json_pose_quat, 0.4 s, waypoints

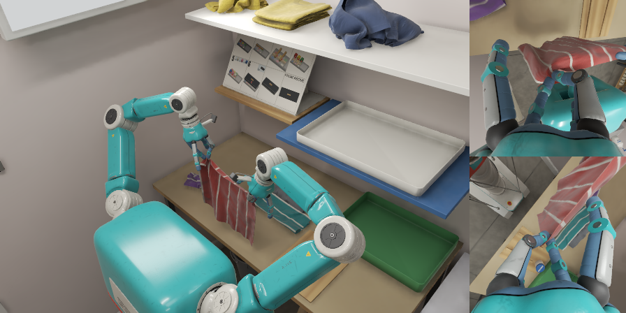R 358 -46 311, 2 42 -91, 100 -2 2, 0, tips 0 -6 125, 75 0 122, 0 3 127, -75 0 122. L 345 188 371, 4 -23 -97, 66 -73 20, 0, tips 0 17 122, 75 0 122, 0 6 122, -75 0 122. Base. Camera -256 -722 1153, 51 62 -59, 73 -68 -8
{"right": {"position": [0.358, -0.046, 0.311], "rotation": [0.145, -0.695, -0.686, -0.159], "gripper": 0.000, "thumb": [0.000, -0.006, 0.125], "index": [0.075, 0.000, 0.122], "middle": [0.000, 0.003, 0.127], "ring": [-0.075, 0.000, 0.122]}, "left": {"position": [0.345, 0.188, 0.371], "rotation": [0.117, 0.929, 0.350, -0.025], "gripper": 0.000, "thumb": [0.000, 0.017, 0.122], "index": [0.075, 0.000, 0.122], "middle": [0.000, 0.006, 0.122], "ring": [-0.075, 0.000, 0.122]}, "base": [0.000, 0.000, 0.000]}

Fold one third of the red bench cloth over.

{"right": {"position": [0.352, -0.049, 0.318], "rotation": [0.114, -0.699, -0.695, -0.122], "thumb": [0.000, 0.016, 0.110], "middle": [0.000, -0.029, 0.105]}, "left": {"position": [0.344, 0.193, 0.353], "rotation": [0.108, 0.965, 0.240, -0.014], "thumb": [0.000, 0.003, 0.114], "middle": [0.000, 0.025, 0.107], "ring": [-0.076, 0.000, 0.122]}}
